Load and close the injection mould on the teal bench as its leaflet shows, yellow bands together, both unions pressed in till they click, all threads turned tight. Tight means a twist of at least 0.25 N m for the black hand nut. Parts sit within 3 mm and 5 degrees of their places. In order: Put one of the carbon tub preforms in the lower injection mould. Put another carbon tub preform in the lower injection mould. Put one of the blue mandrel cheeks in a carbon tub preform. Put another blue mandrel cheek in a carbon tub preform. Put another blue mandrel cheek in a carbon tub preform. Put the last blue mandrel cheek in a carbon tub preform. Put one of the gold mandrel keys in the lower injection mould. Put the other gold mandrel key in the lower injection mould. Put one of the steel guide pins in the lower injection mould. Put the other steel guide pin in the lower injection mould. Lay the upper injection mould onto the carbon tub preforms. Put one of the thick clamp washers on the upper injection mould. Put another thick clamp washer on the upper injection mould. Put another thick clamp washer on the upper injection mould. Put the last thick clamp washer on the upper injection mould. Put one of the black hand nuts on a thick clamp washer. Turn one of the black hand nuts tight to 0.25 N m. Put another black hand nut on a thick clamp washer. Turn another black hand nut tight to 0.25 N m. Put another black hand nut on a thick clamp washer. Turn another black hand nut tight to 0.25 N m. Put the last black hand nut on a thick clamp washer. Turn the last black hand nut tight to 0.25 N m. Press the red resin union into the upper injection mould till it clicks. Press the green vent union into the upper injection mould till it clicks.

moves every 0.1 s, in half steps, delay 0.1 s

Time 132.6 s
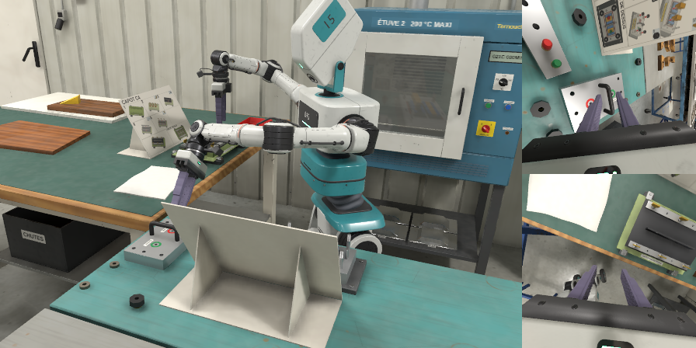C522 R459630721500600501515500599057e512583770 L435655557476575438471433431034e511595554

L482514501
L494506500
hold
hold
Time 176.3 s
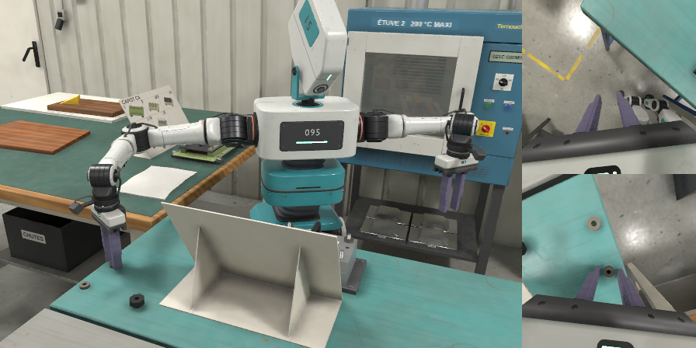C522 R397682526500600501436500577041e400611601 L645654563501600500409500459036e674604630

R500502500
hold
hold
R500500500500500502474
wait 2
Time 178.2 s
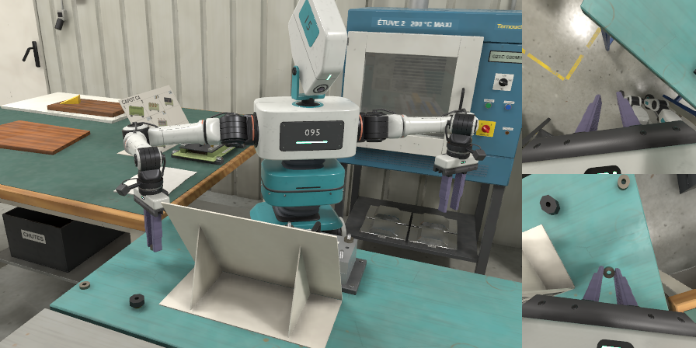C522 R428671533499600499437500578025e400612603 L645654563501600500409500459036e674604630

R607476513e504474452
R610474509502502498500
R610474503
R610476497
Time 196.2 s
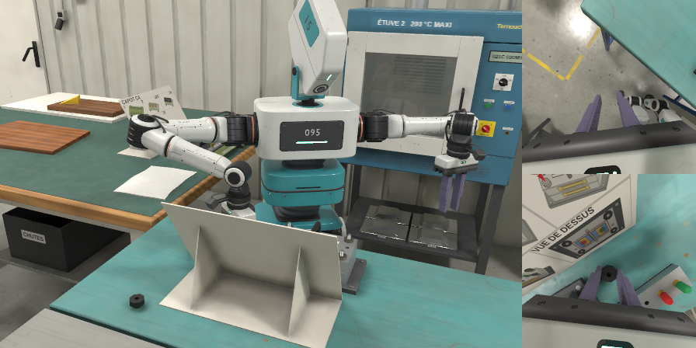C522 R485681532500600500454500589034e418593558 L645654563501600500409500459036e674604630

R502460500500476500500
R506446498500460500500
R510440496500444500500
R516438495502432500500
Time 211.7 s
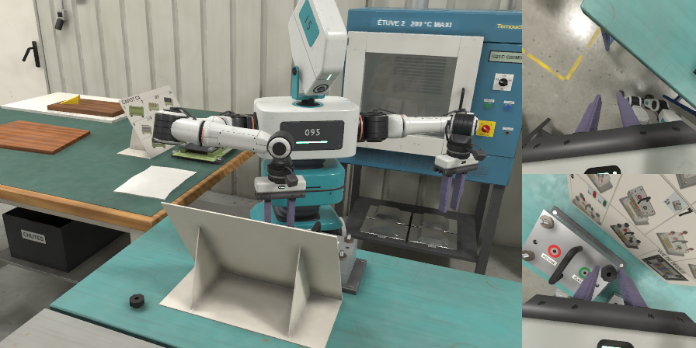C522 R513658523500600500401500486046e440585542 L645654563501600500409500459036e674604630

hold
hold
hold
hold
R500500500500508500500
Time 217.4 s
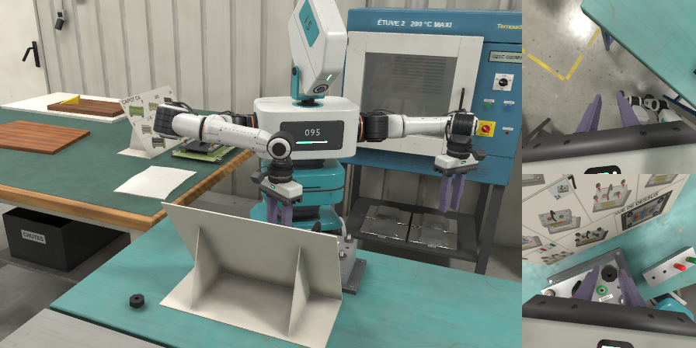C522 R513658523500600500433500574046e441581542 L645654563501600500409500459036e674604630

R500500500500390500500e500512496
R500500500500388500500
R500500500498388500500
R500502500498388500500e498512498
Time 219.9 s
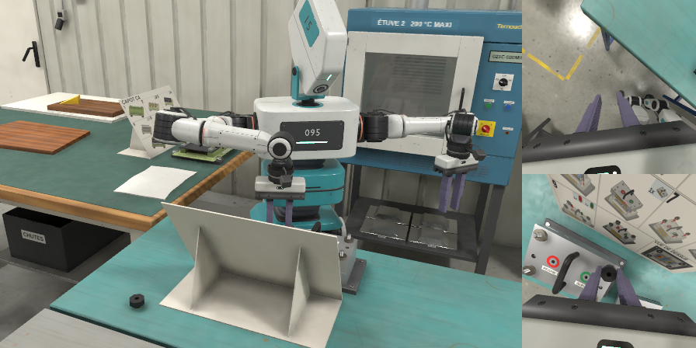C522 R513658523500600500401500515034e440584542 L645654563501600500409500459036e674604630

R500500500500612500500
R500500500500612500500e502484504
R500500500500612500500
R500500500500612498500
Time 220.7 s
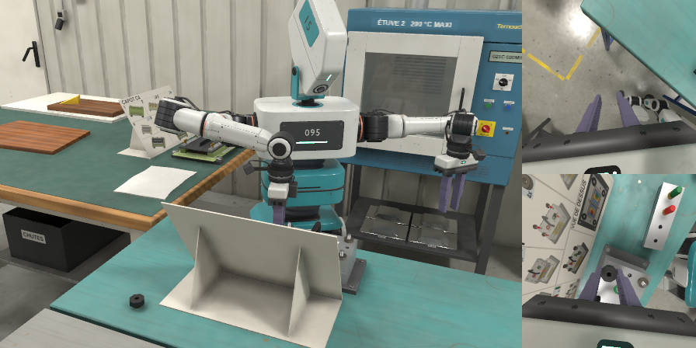C522 R513658523500600500526500596034e442577543 L645654563501600500409500459036e674604630

R500500498500612498500
R500500498500612500500
R500500498500612500500e508478508
R500500498500612500500
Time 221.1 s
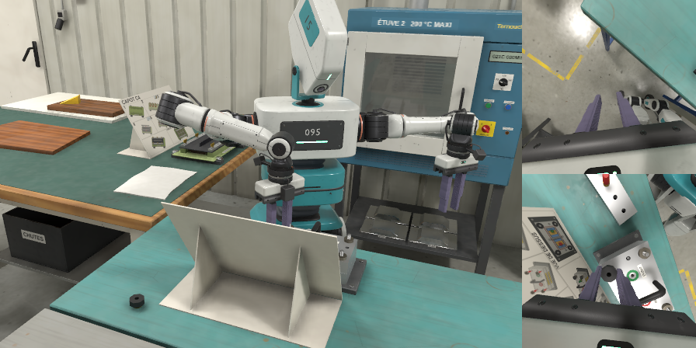C522 R513658523500600500590500544034e443573544 L645654563501600500409500459036e674604630

R500500498500612500500
R500500498500612500500
R500500498500612500500e511472511
R500500498500612500500
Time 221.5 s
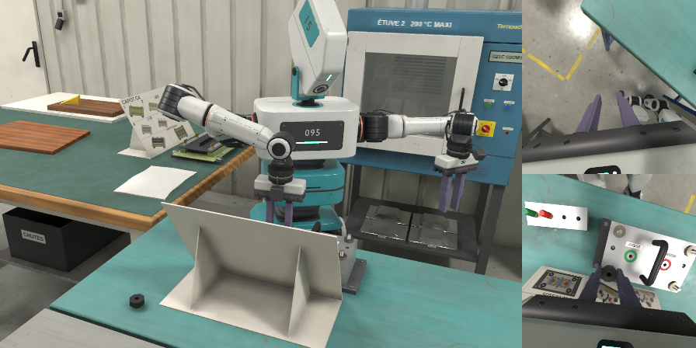C522 R513658523500600500593500462034e445569546 L645654563501600500409500459036e674604630

R500500498500612500500
R500500498500612500500
R500500498500586500500
R500500498500542500500
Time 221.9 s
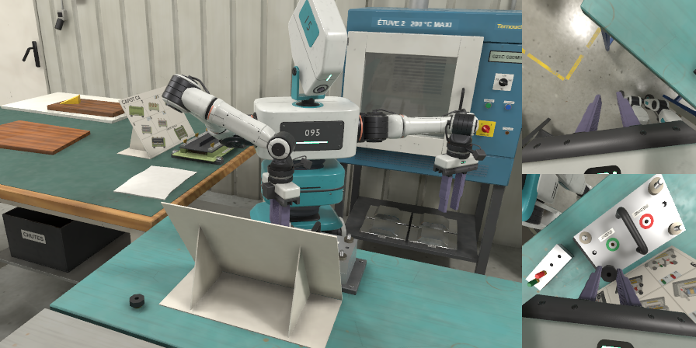C522 R513658523500600500533500406034e448563548 L645654563501600500409500459036e674604630

hold
hold
R500500498500498500512
hold
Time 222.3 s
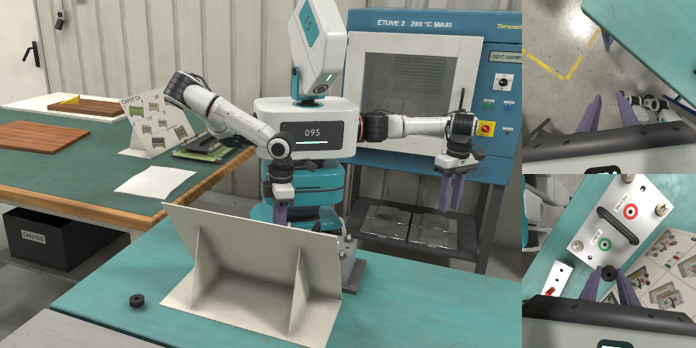C522 R513658523500600500515500401034e449562549 L645654563501600500409500459036e674604630

hold
hold
R500500502500492500500
R500500502500452500500e494506498
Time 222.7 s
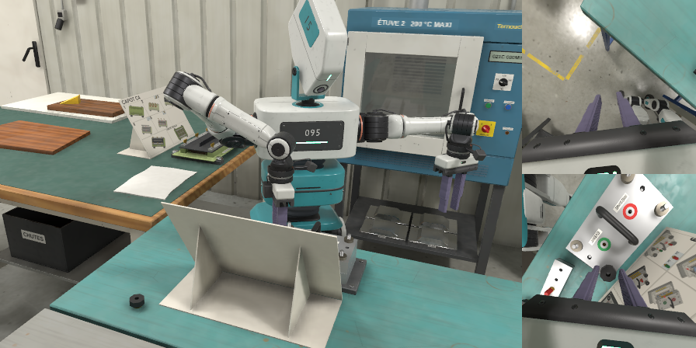C522 R513658523500600500516500401046e449562549 L645654563501600500409500459036e674604630

R500500502500410500500
R498502500500392500500
R498502500500388500500
R500500500500388500500
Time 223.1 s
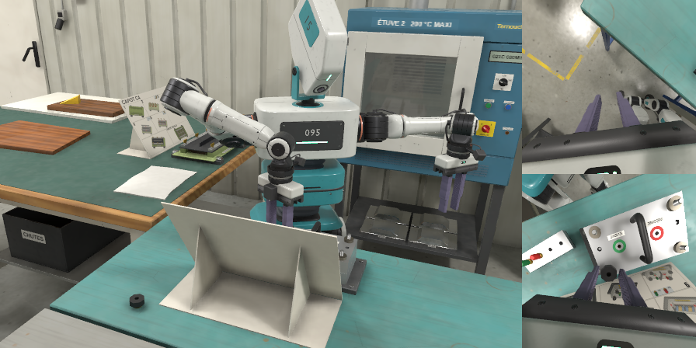C522 R513658523500600500573500432046e446566547 L645654563500600500409500459036e674604630

R500498500500388500500e490520494
R500500500500388500500
R500500500500388500500
R500500500500390500500e492518494
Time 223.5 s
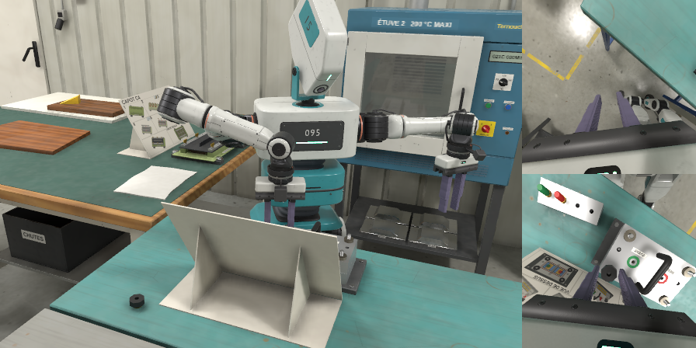C522 R513658523500600500600500509046e444571545 L645654563500600500409500459036e674604630

R500500500500390500500
R500500500500388500500
R500502500500388500500e492516496
R500500500500388500500
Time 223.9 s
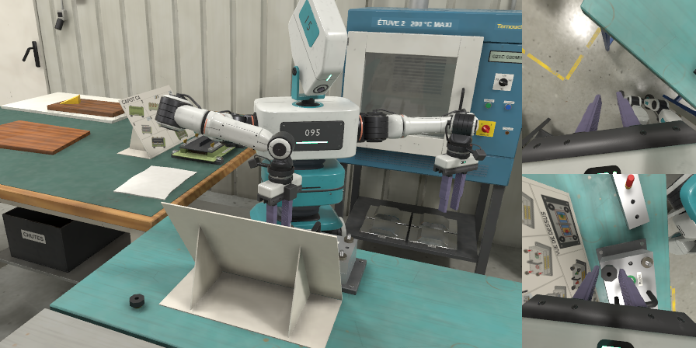C522 R513658523500600500559500581046e442575544 L645654563500600500409500459036e674604630

R502500500500388500500
R500500500500388500500
R500500500500388500500e494514498
R500500500500388500500
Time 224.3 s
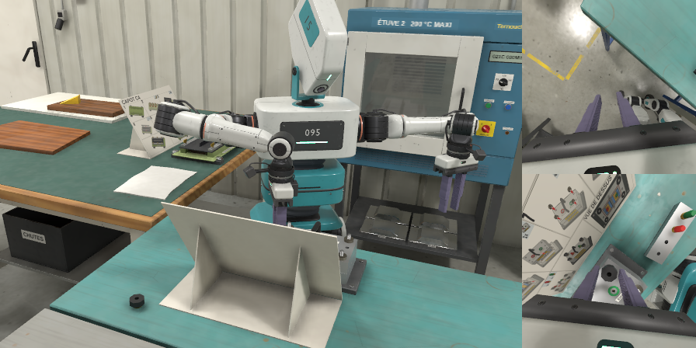C522 R513658523500600500479500598046e441580543 L645654563500600500409500459036e674604630

R500500500500388500500
R500500500500388500500e494512498
R500500500500388500500
R500500500500388500500
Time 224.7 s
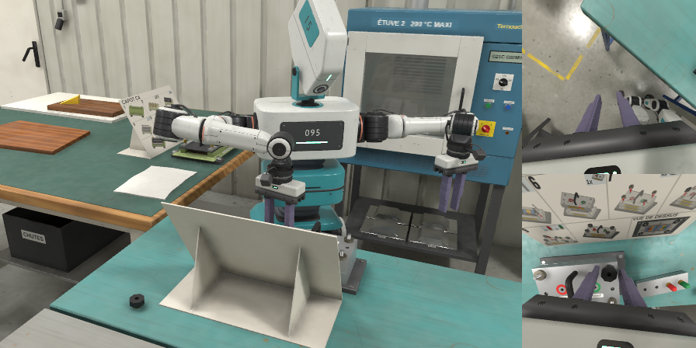C522 R513658523501600500413501549046e440583542 L645654563501600500409500459036e674604630

R500502500500390500500e500512496
R500502500500390500500
R500500500500388500500
R500500500498388502500e498510498
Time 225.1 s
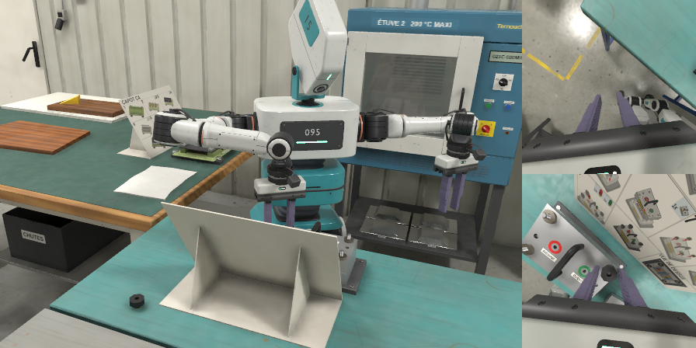C522 R513658523501600500405501468046e440586541 L645654563500600500409500459036e674604630

R500500500498396500500
R500500500500434500500
hold
hold
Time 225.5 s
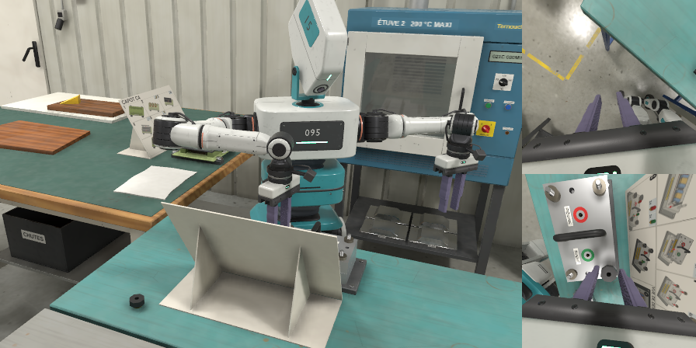C522 R513658523501600500441500419046e440588541 L645654563501600500409500459036e674604630

R500500500500500500500
hold
hold
R500500500500500500476
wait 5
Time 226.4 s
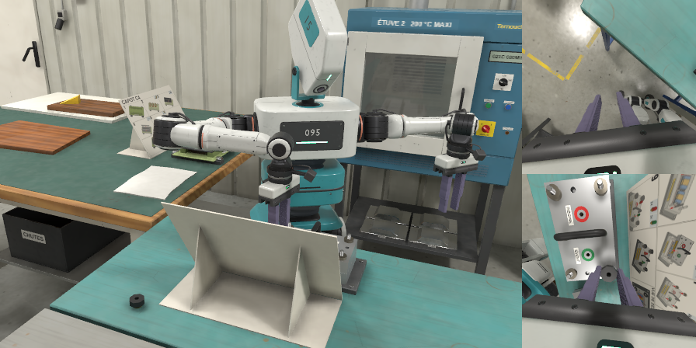C522 R513658523501600500441501419035e440588541 L645654563501600500409500459036e674604630

R500500498500508500500
R500500498500546500500
R500500498500588502500e504482502
R500500498500608500500
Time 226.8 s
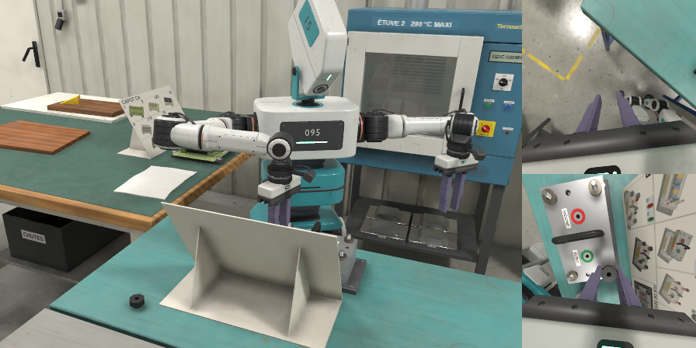C522 R513658523501600500430501428034e440588541 L645654563501600500409500459036e674604630

R500500500500612500500
R500500500500610500500
R500500500500610500500e506484502
R500500498502610500500
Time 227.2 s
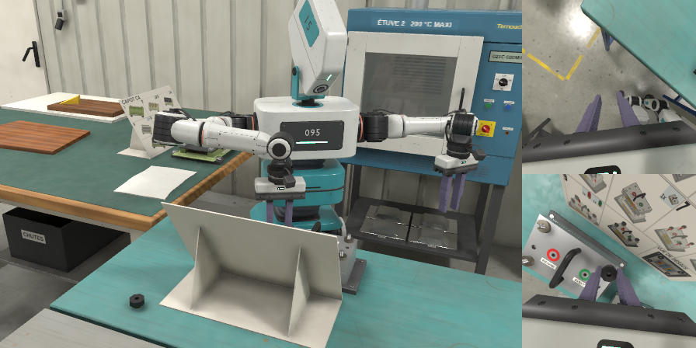C522 R513658523501600500400501502034e440585541 L645654563501600500409500459036e674604630

R500500498502610500500
R500500498500610500500e504484504
R500500500500610500500
R500500500500610500500
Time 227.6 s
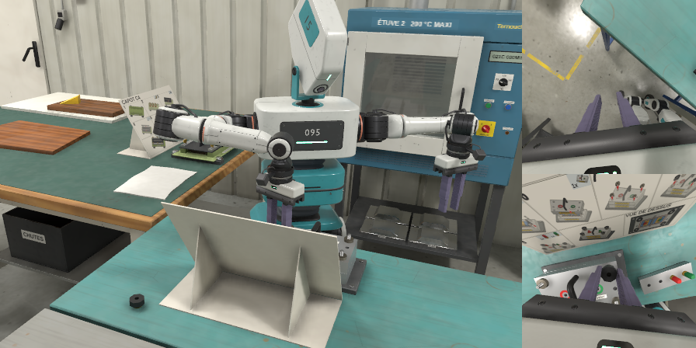C522 R513658523500600500434500575034e441582542 L645654563501600500409500459036e674604630

R500500500500610500500e504482504
R500500498500610500500
R500500498500610500500
R500500498500610498500e504480506
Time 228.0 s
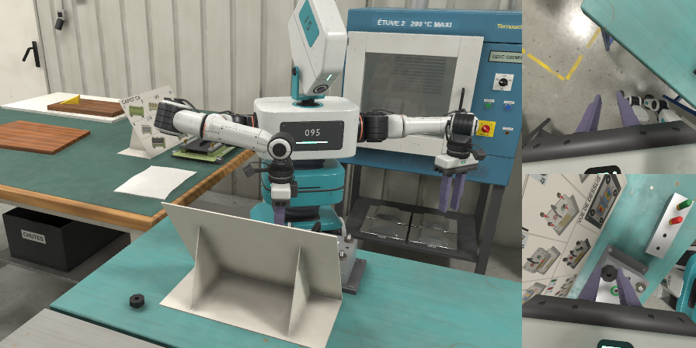C522 R513658523500600500511500599034e442578543 L645654563501600500409500459036e674604630

R500500498500610498500
R500500498500610498500
R500500498500610498500e506482506
R500500498500612498500
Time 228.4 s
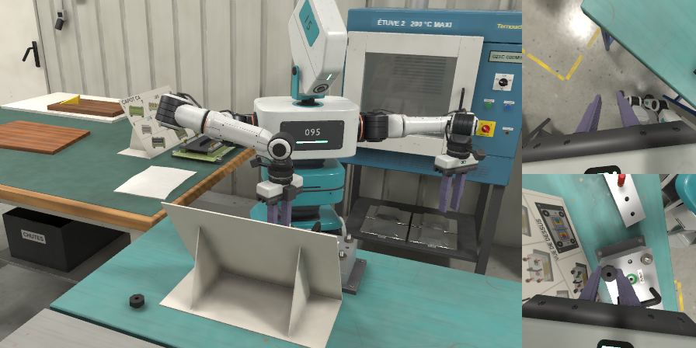C522 R513658523500600500581500559034e443575544 L645654563500600500409500459036e674604630

R500500498500612498500
R500500498500610498500e508480508
R500500498500610498500
R500500498500610498500
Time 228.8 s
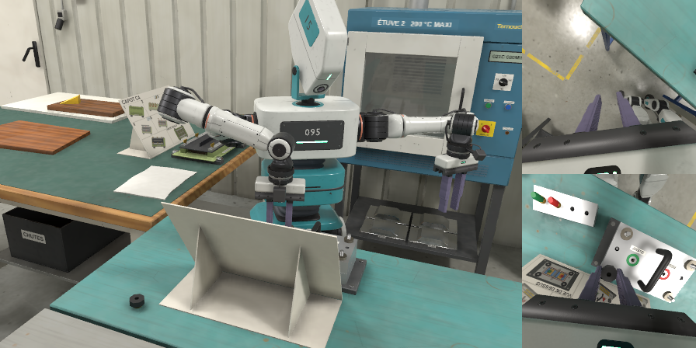C522 R513659523500600500598500480034e445570545 L645654563501600500409500459036e674604630

R500500498500606498500e509476510
R500500498500588498500
R500500498500572498500
R500500498500564500500
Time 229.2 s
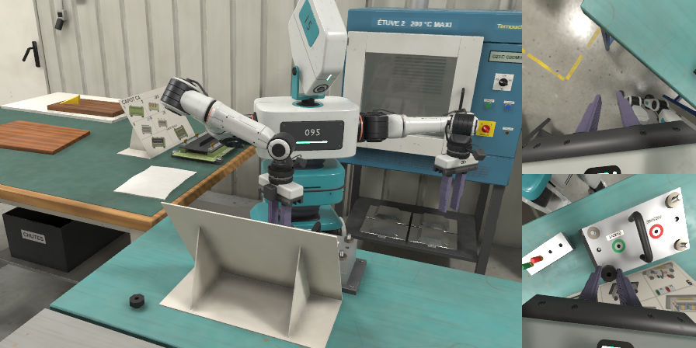C522 R513659523500600500557500418034e447565547 L645654563500600500409500459036e674604630

R500500498500558500500
R500500498500536500500
R500500500500516500500
hold
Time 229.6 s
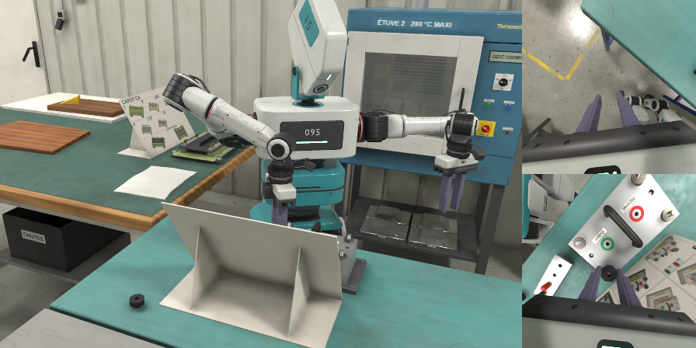C522 R513659523500600500524500403035e448563548 L645654563501600500409500459036e674604630

hold
R500500498500504500515
hold
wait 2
R500500500500504500500
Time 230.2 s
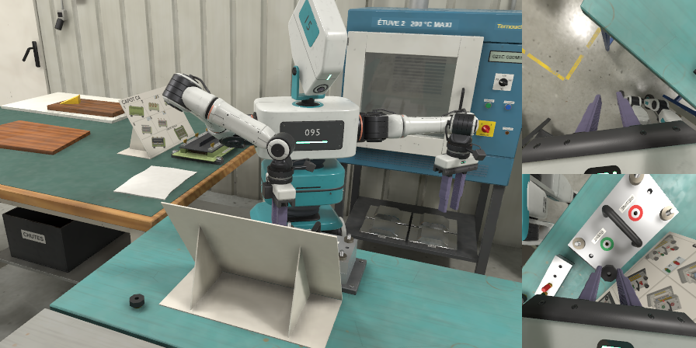C522 R513659523500600500522500403040e448563548 L645654563501600500409500459036e674604630

hold
R500498502
R500484500
R498468500500498500500
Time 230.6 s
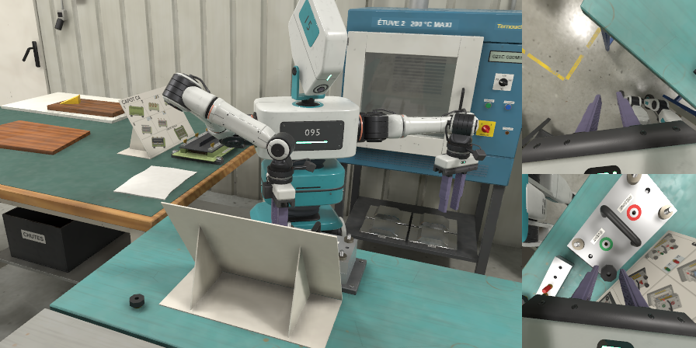C522 R513658523500600500521500402050e448563548 L645654563501600500409500459036e674604630

R490450502500492500500
R474440501500484500500
R442452501500476500500
R412474502500468500500
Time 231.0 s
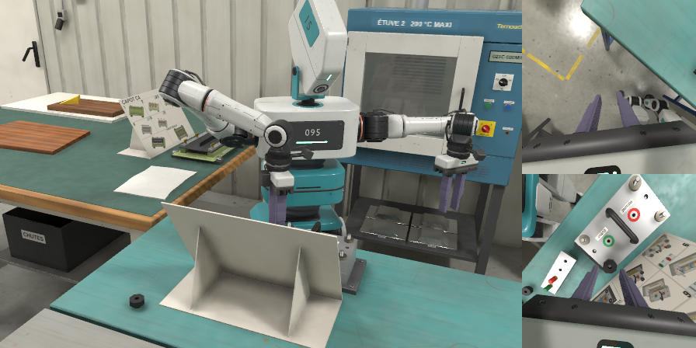C522 R510648523500600500527500404050e444561552 L645654563500600500409500459036e674604630

R396500501500460500500e406552539
R394516501500456500500e408566542
R394524501500452502500e418568546
R394526503500448502500e426578548
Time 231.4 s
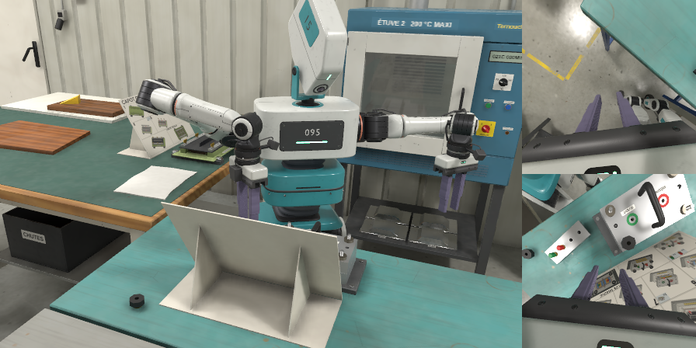C522 R489647524502600500553499415050e424571562 L645654563500600500409500459036e674604630

R394528503500446502500
R392530501500444504500
R392528499500440504500
R394528497500440502500
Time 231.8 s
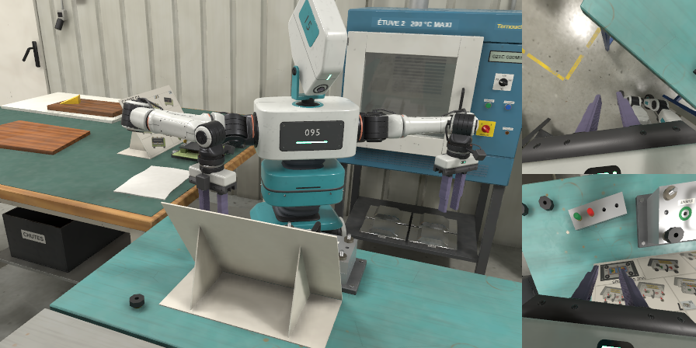C522 R466652524501600500582499443050e409587574 L645654563500600500409500459036e674604630

R396526493500440502500
R397526487500440502500
R399524481500440502500
R399524475500440502500
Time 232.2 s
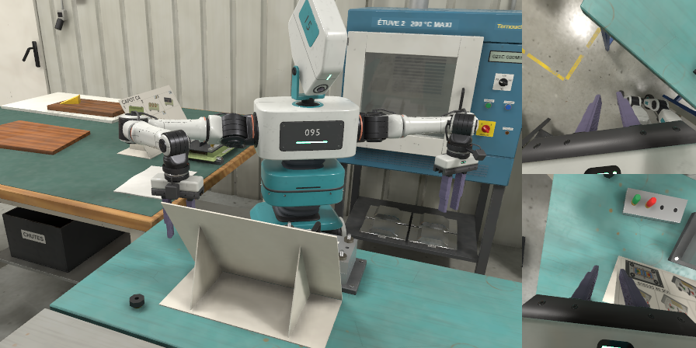C522 R444658523501600500599499485050e403599586 L645654563500600500409500459036e674604630

R404520465498442504500
R412518456498444502500
R423512436500444502500
R434508417500446502500
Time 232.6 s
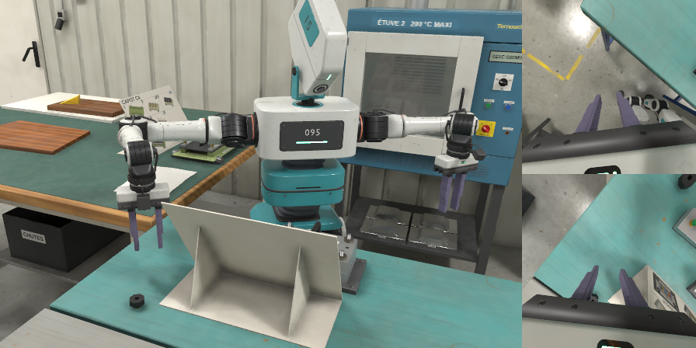C522 R423663516501600500596499528050e402602588 L645654563500600500409500459036e674604630

R453504402498448502500
R475502397498448502500
R509500400498452502500
R542502410496458502500
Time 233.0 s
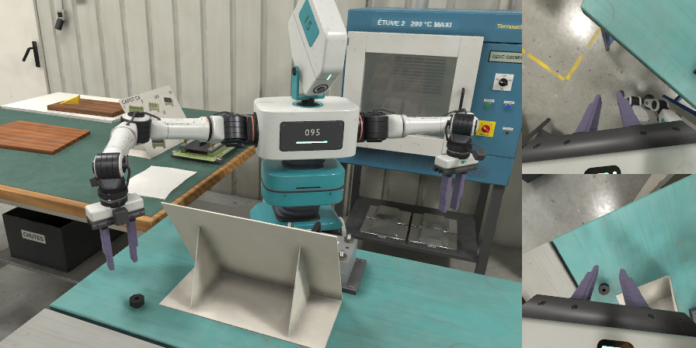C522 R412664497501600501577498563050e409594571 L645654563501600500409500459036e674604630

R559522435496464502500
R560540461498470502500
R541546482498480502500
R518540493498488500500
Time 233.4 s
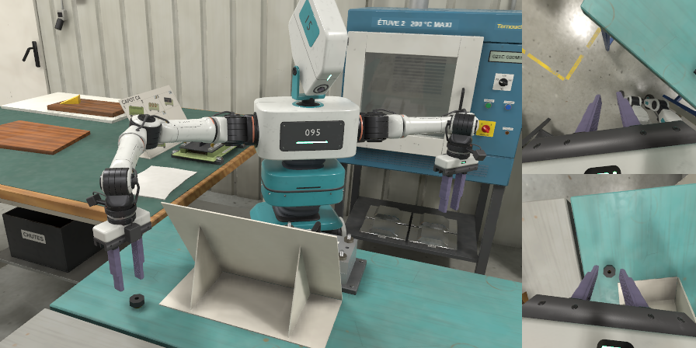C522 R422668483500600501557499582050e419593557 L645654563501600500409500459036e674604630

R504522498498494500500
R502506498
hold
R500500500
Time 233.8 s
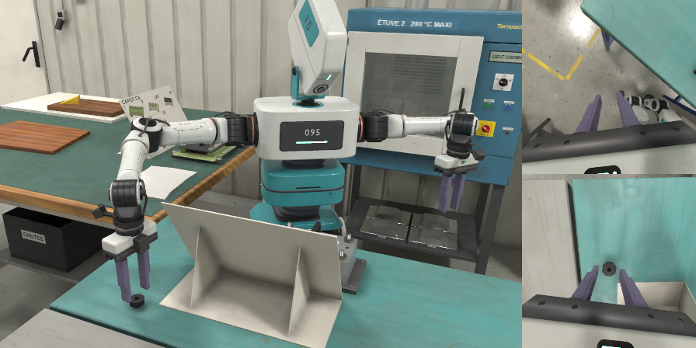C522 R425674482500600500552500585050e419595556 L645654563501600500409500459036e674604630

R500504500
R500518500
R500534500
R500534500
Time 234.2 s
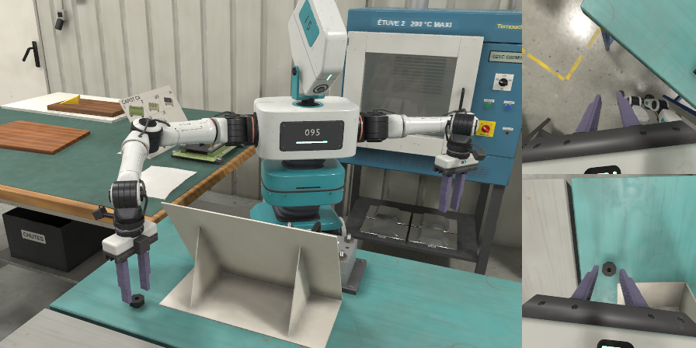C522 R425675482500600500552500585050e419596556 L645654563500600500409500459036e674604630

R500526500
R500514500
hold
hold
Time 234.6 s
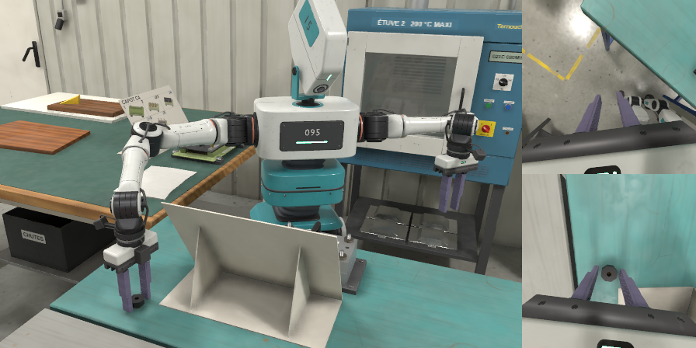C522 R425681482500600500552500585050e419598555 L645654563501600500409500459036e674604630

hold
R500500500500500498473
hold
hold
hold
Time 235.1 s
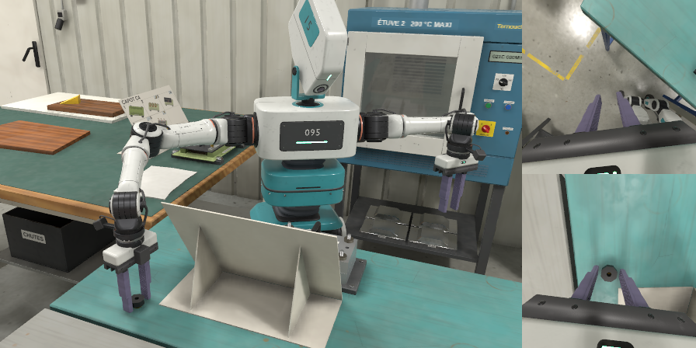C522 R425681482501600500552500585050e419598556 L645654563501600500409500459036e674604630

hold
hold
hold
hold
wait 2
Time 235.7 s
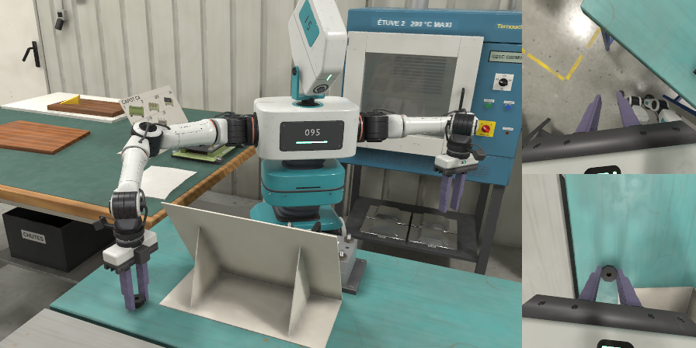C522 R425681482501600500552500585035e419598556 L645654563501600500409500459036e674604630

R500492500500498500500
R500476500500496500500
R500454500500490500500
R500434500500482500500
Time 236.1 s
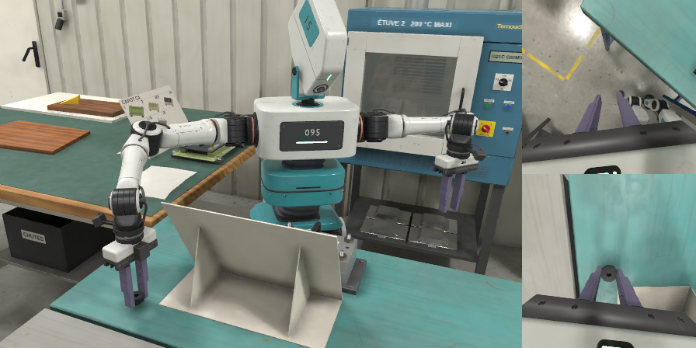C522 R424678482501600500550500587034e419597556 L645654563501600500409500459036e674604630

R500416500500472500500
R498400500500462502500
R490394504502456502500e508460504
R482392507502452500500
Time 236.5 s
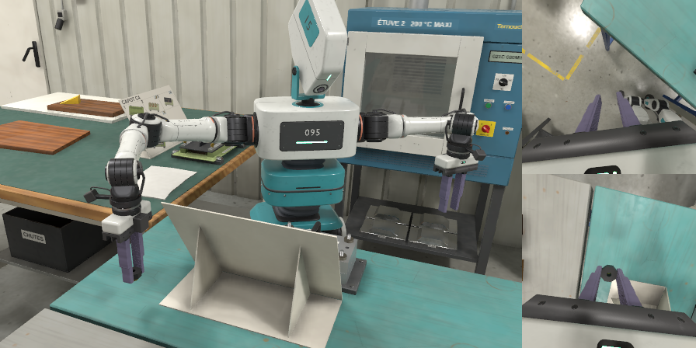C522 R424658482500600499528501596034e418592558 L645654563501600500409500459036e674604630

R475416529502446500500
R471458563500442500500
R486488587500440500500
R511498601502438500500
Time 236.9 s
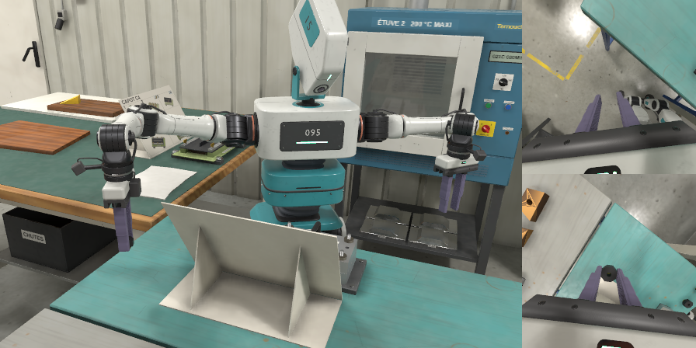C522 R419644492500600499487501599034e415587564 L645654563500600500409500459036e674604630

R537502600502436500500
R557502595502434500500
R574504586504430500500
R587506572504430498500
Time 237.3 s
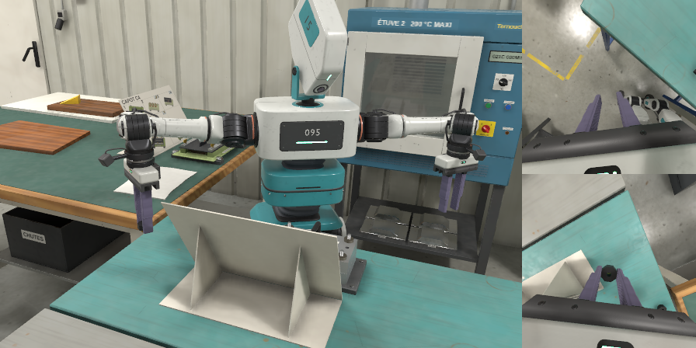C522 R428644512499600499441501581034e405595581 L645654563500600500409500459036e674604630

R595508561504430498500
R600508553502430498500
R604506545502430498500e507482484
R608508541502430498500e513470473
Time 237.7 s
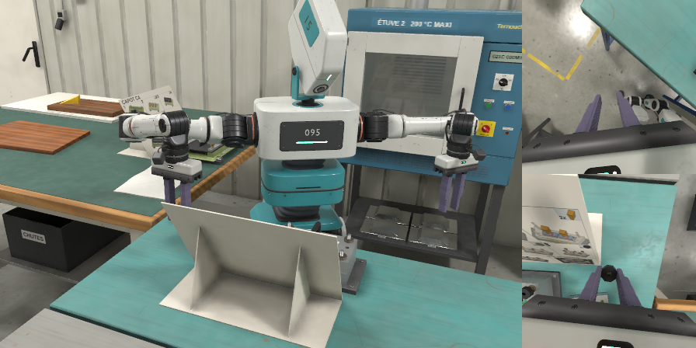C522 R448645525499600499408500540034e404597583 L645654563501600500409500459036e674604630

R610508537502432498500e520464461
R610508533502432498500e526462451
R611508531502434498500e537458442
R611508529502438498500e547454436
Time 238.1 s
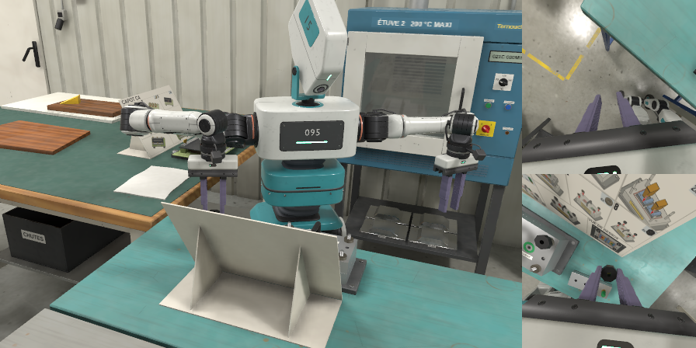C522 R471646532499600499401499489034e408589575 L645654563501600500409500459036e674604630

R613508528502440496500e557456433
R613510530502444496500e568460429
R613510530500448498500e578462428
R613510530500450498500e588466430
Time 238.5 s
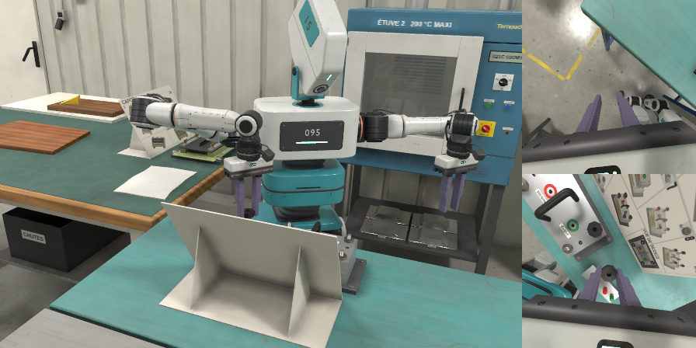C522 R495648538499600500415499447034e421580560 L645654563501600500409501459036e674604630

R609512527502456496500e591474438
R603514525502464496500e591480446
R581518522502474498500
R555522515500484498500
